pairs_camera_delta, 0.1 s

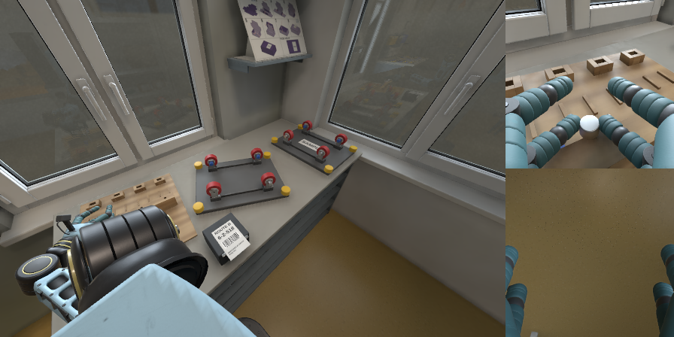R 328 675 278, 0 75 66, 57 -54 62, 112, tips 19 -66 131, 19 66 131, -19 66 131, -19 -66 131. L -534 160 606, -9 -44 89, 99 -9 6, 28, tips 19 22 131, 19 -22 131, -19 -15 130, -19 15 130. Base. Head 44 41. Camera 1266, 0 -76 -65

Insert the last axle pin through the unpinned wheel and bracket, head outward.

R: position x=+0 y=+0 z=+0 thumb thumb_x=+0 thumb_y=+0 thumb_z=+0 index index_x=+0 index_y=+0 index_z=+0 middle middle_x=+0 middle_y=+0 middle_z=+0 ring ring_x=+0 ring_y=+0 ring_z=+0 | L: position x=+0 y=-12 z=-10 thumb thumb_x=+0 thumb_y=+0 thumb_z=+0 index index_x=+0 index_y=+0 index_z=+0 middle middle_x=+0 middle_y=+11 middle_z=-4 ring ring_x=+0 ring_y=-10 ring_z=-4 | base forward=+0 left=+0 turn_left=+0.0 | head pan=-0.2 tilt=+0.1
